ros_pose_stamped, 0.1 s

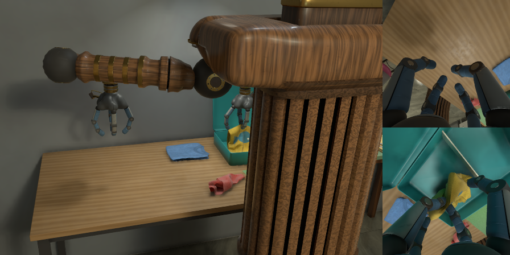R 759 -195 156, 0 0 -100, -100 6 0, 2, tips 0 -11 179, 80 0 179, -1 10 178, -80 0 179. L 584 502 259, 0 0 -100, 100 0 0, 20, tips 0 30 179, 47 0 179, 0 -9 179, -47 0 179. Base. Camera -939 630 872, 89 -28 -37, -29 -96 3
right_pose: {position: {x: 0.7589, y: -0.1946, z: 0.1563}, orientation: {x: 0.686, y: -0.727, z: -0.001, w: 0.002}}
right_gripper: {position: 0.0017}
right_thumb: {thumb_x: 0.0000, thumb_y: -0.0110, thumb_z: 0.1794}
right_index: {index_x: 0.0798, index_y: 0.0000, index_z: 0.1788}
right_middle: {middle_x: -0.0005, middle_y: 0.0103, middle_z: 0.1777}
right_ring: {ring_x: -0.0798, ring_y: 0.0001, ring_z: 0.1789}
left_pose: {position: {x: 0.5840, y: 0.5024, z: 0.2592}, orientation: {x: 0.707, y: 0.707, z: -0.001, w: 0.001}}
left_gripper: {position: 0.0199}
left_thumb: {thumb_x: 0.0000, thumb_y: 0.0300, thumb_z: 0.1790}
left_index: {index_x: 0.0472, index_y: -0.0001, index_z: 0.1789}
left_middle: {middle_x: 0.0001, middle_y: -0.0095, middle_z: 0.1786}
left_ring: {ring_x: -0.0467, ring_y: 0.0000, ring_z: 0.1786}
base: {forward: 0.0000, left: 0.0000, turn_left: 0.000}

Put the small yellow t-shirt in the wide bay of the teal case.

right_pose: {position: {x: 0.7732, y: -0.1952, z: 0.1445}, orientation: {x: 0.686, y: -0.727, z: 0.001, w: 0.000}}
right_gripper: {position: 0.0000}
right_thumb: {thumb_x: 0.0000, thumb_y: -0.0078, thumb_z: 0.1778}
right_index: {index_x: 0.0800, index_y: 0.0000, index_z: 0.1789}
right_middle: {middle_x: -0.0003, middle_y: 0.0030, middle_z: 0.1735}
right_ring: {ring_x: -0.0795, ring_y: 0.0002, ring_z: 0.1789}
left_pose: {position: {x: 0.5838, y: 0.5024, z: 0.2595}, orientation: {x: 0.707, y: 0.707, z: -0.002, w: 0.001}}
left_gripper: {position: 0.0197}
left_thumb: {thumb_x: 0.0000, thumb_y: 0.0295, thumb_z: 0.1786}
left_index: {index_x: 0.0475, index_y: -0.0001, index_z: 0.1790}
left_middle: {middle_x: 0.0000, middle_y: -0.0094, middle_z: 0.1786}
left_ring: {ring_x: -0.0470, ring_y: 0.0000, ring_z: 0.1787}
